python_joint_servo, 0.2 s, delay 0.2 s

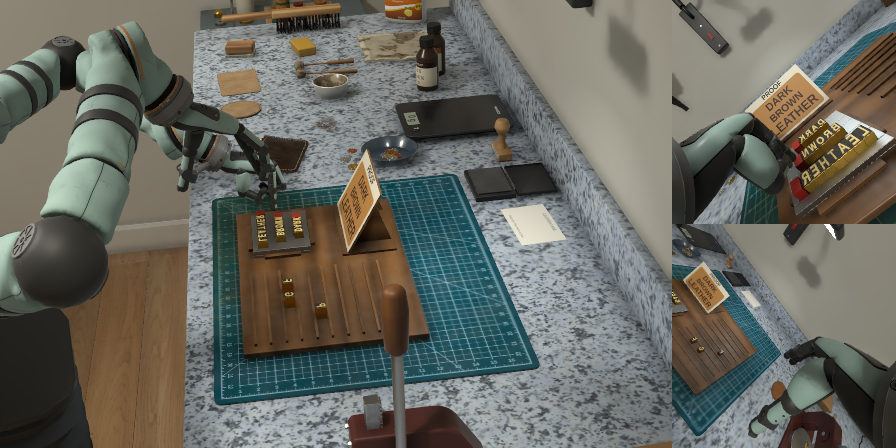R joints 115 84 -60 120 134 -115 103, 418 -206 327, 0 0 -100, 100 0 0, 81, tips 13 -10 103, 18 89 104, 3 90 105. L joints 75 76 -75 120 47 -54 95, 547 195 58, 27 -16 -95, -94 16 -30, 0, tips 18 -37 68, 14 -40 104, 5 -37 63. Torso joints 237. Base. Camera 261 -1457 952, 20 85 -49, 96 -27 -6
right.servo_j([2.004, 1.458, -1.041, 2.095, 2.336, -2.009, 1.794])
right.gripper.move(0.081)
right.move_thumb(0.013, -0.010, 0.103)
right.move_index(0.018, 0.089, 0.104)
right.move_middle(0.003, 0.090, 0.105)
left.servo_j([1.301, 1.325, -1.304, 2.095, 0.824, -0.938, 1.652])
left.gripper.move(0.000)
left.move_thumb(0.018, -0.037, 0.068)
left.move_index(0.014, -0.040, 0.104)
left.move_middle(0.005, -0.037, 0.063)
torso.move(0.237)
base.move(0.000, 0.000, 0.000)

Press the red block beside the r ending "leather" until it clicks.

right.servo_j([2.004, 1.458, -1.041, 2.096, 2.335, -2.009, 1.794])
left.servo_j([1.284, 1.368, -1.297, 2.139, 0.816, -0.934, 1.660])
left.move_index(0.015, -0.040, 0.104)
